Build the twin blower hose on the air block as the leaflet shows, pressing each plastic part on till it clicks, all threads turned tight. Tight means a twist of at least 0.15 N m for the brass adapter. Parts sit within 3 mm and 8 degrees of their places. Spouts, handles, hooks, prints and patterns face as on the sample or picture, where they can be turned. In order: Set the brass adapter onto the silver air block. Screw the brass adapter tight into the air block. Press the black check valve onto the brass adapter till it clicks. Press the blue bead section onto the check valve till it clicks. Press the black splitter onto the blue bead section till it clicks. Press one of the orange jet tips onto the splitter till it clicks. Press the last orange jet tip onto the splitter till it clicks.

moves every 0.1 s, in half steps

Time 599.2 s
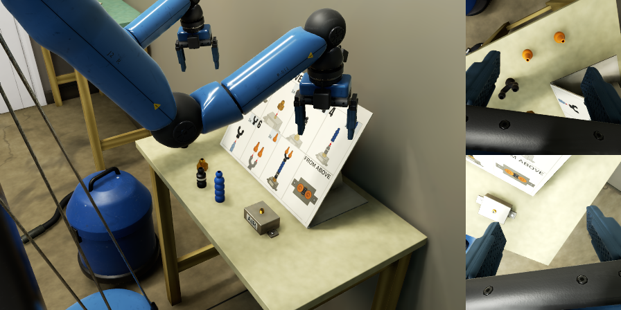C534 R549628456512599506593491465094e474599422 L475644582510599509599490493094e413608524

hold
R500504500 L500504500
R500518500e500518500 L500518500e500518500
R500534500e500536500 L500534500e500536500
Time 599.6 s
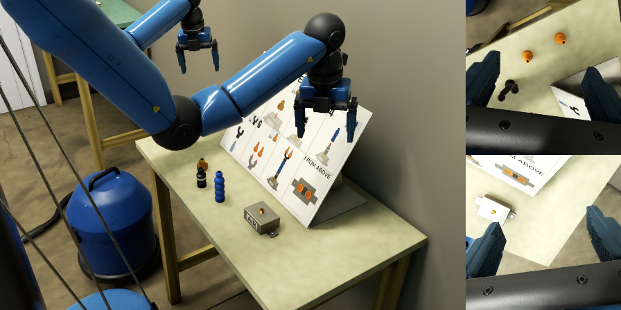C534 R549631456512599506593491465094e474600422 L475647582510599509599490493094e413609524

R500542500e500544500 L500542500e500544500
R500538500e500542500 L500538500e500542500
R500528500e500532500 L500528500e500532500
hold
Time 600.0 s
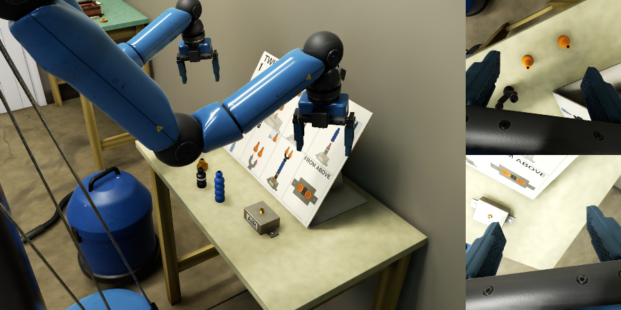C534 R549639456512599506593491465094e474609422 L475655582510599509599490493094e413618524

hold
hold
hold
hold
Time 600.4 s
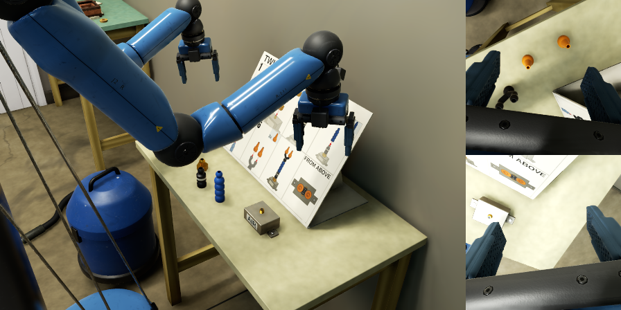C534 R549639456512599506593491465094e474609422 L475654582510599509599490493094e413618524

R503506482 L501508478500492500460
R509510460 L501516455498482501460
R514516436 L500522437497460502460
R517520418498498501500 L501524427497436502500
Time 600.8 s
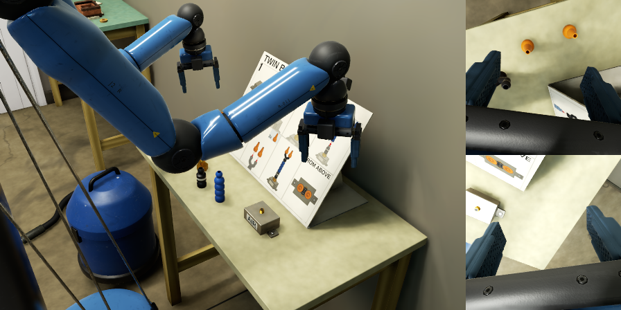C534 R551641446512599506593491465094e474610418 L476658572507599510598491516085e411620519

R517522407489484504500 L501524423497426502460
R517522402477466509500 L500526426495424503474
R518520401467454510500 L501528427494424501500
R520518400459448510500 L501528427494422501500
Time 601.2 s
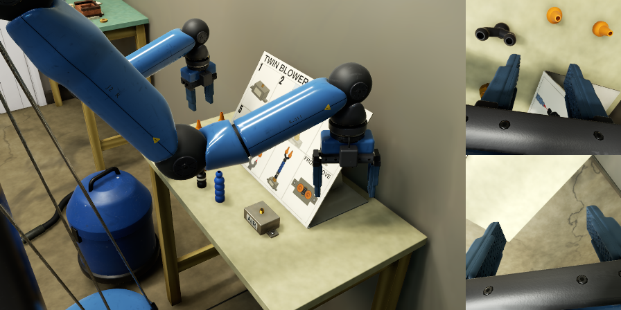C534 R555646424506599489600493494094e476610413 L476664555500600509574494567052e408622512

R521516397457446506500 L501526427493422500500
R523514396457446502500 L501524427495424499500
R523512401460450498500 L502524425496424498500
R523512410465454495500 L502524425495422496500
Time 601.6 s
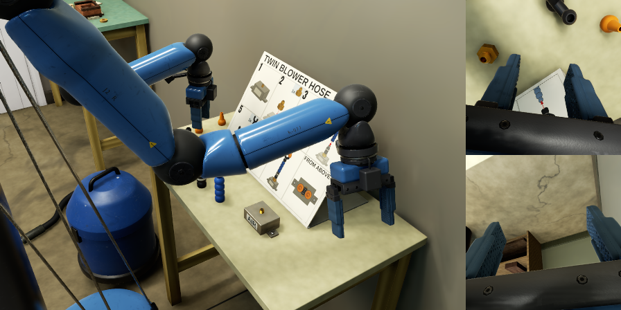C534 R560650402514592463594499534094e476610410 L476670539498600504524496597052e405623508

R520510431478470494500 L503524426495422496500
R513508455489488497500 L503526426495424496500
R508502479496496498500 L505530425495432496500
R501500495 L502534429495446496500
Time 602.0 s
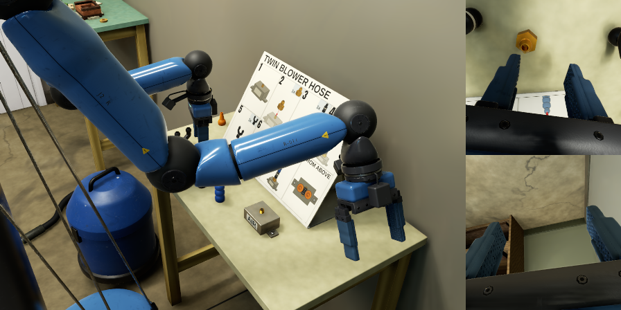C534 R563651394520589459590500543094e473612407 L477676522499600501471499596052e400623504

L502534452498468497500
L500530477499488498500
L500518493
hold
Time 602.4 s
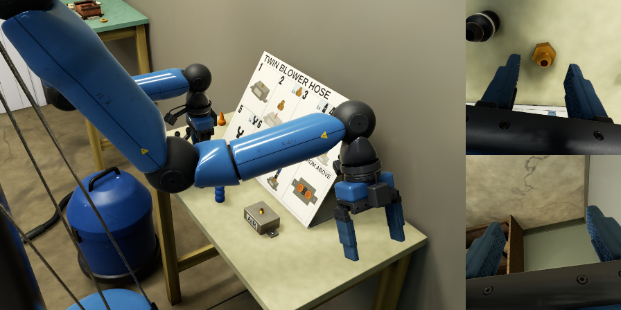C534 R563651394520589458590500543094e473612407 L477681517500600500462500592052e398624503

hold
L500498500
hold
hold
L497510499500508500500
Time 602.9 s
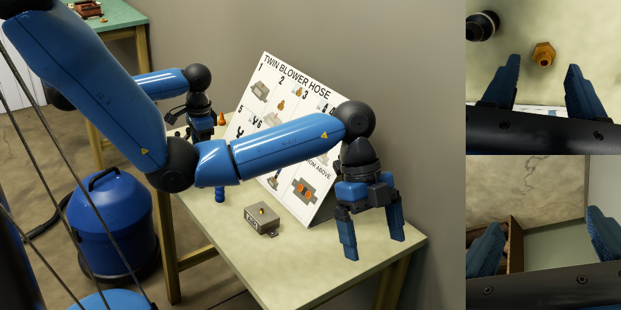C534 R563651394520589458590500543094e473612407 L477681517501600500462500593052e398624503

L497520499500516500500
L497530499501524502500
L499534498501526502500
L500534500500516500500
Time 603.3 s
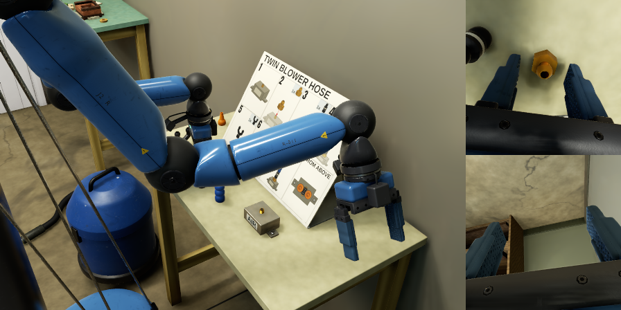C534 R563651394520589458590500543094e473612407 L477688517500600500478500598052e398624503

L500530500
L498516501
hold
L500500500
L500500500500500500460
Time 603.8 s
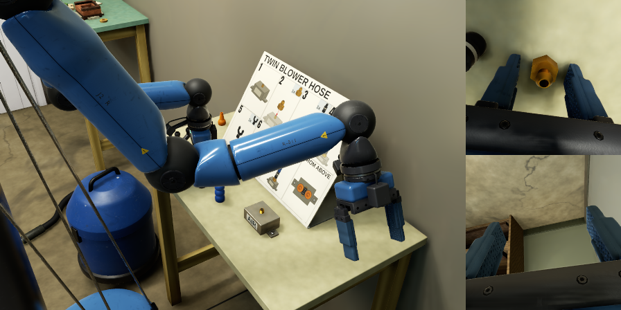C534 R563651394520589458590500543094e473612407 L477692517500600500479500598052e399624503

L500500500500500500460
L500500500500500500460
hold
L500498500500500500460
L500498500500500500469
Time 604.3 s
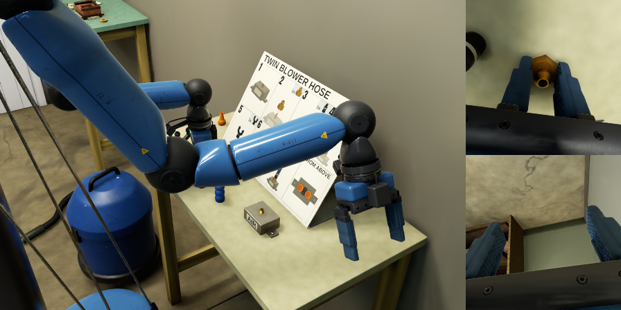C534 R563651394520589458590500543094e473612407 L477692517500600500479500598028e399624503

hold
hold
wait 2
L499480498
L501460497500498500500
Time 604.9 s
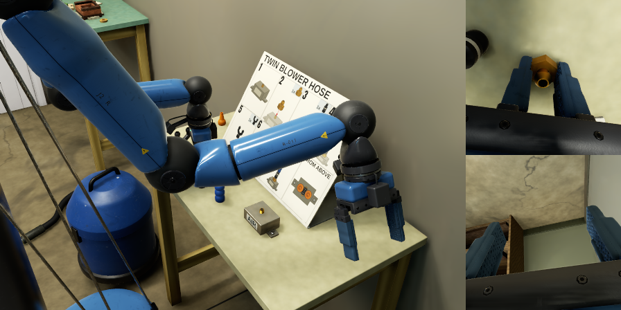C534 R563651394520589458590500543094e473612407 L477689517500600500479500598028e398624503

L513452487500490500500
L530452473500480500500
L551458456500462500500
L567468444498444501500
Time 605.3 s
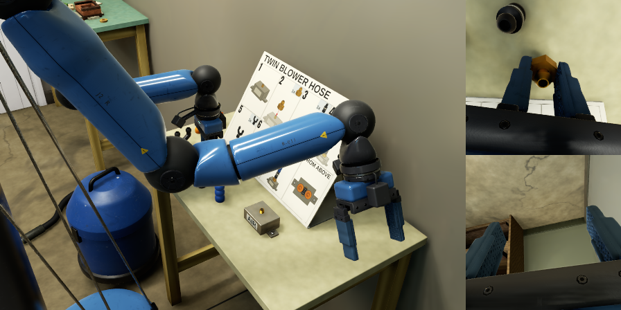C534 R563651394520589458590500543094e473612407 L485679510500600500458500591028e404623503

L575474438498438501500
L575474438500436500500
L575474438500436500500
L571476435499436498500
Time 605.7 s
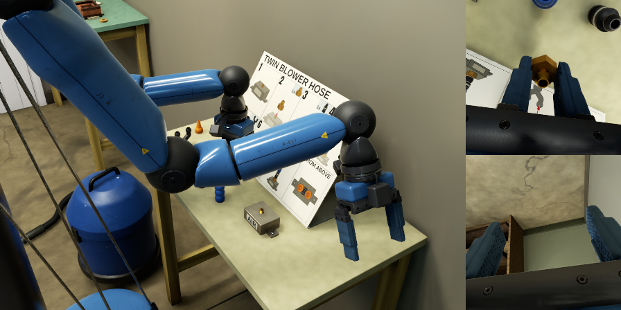C534 R563651394520589458590500543094e473612407 L500675498499600500424499565028e420619500

L562478429499436498500
L553480420499436498500
L541482411499436498500
L531486407500438500500
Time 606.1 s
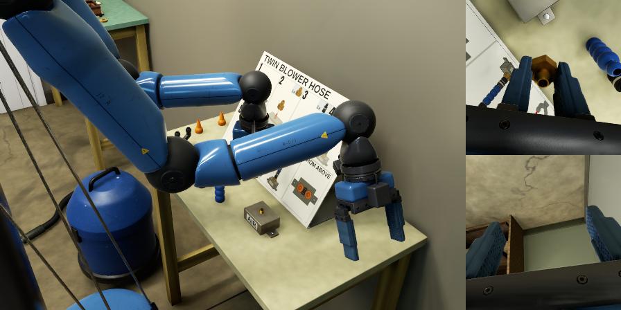C534 R563651394520589458590500543094e473612407 L512670478500600500401500516028e433613494

L525490413500452500500
L521492425499468498500
L513502451499482498500
L506510475
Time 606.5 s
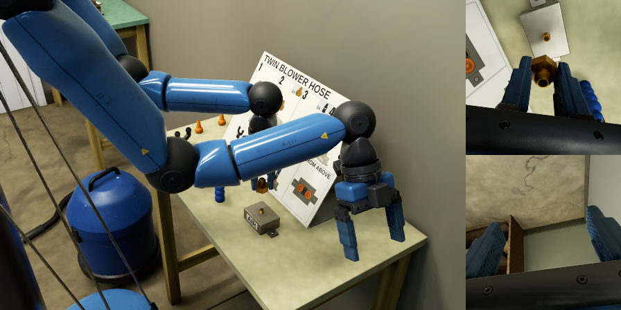C534 R563651393520589458590500543094e473612407 L516670464500600500400500495028e440608487

L499508491
hold
hold
hold
